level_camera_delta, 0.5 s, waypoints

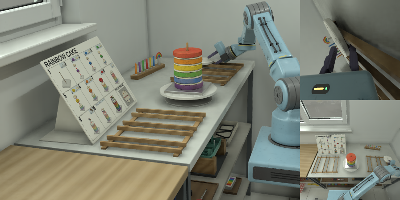R 290 549 2185, -76 54 36, 48 84 -25, 33. Base. Camera 570, -2 31 95, 100 5 0

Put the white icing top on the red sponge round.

R489496505507500511500 B500500500
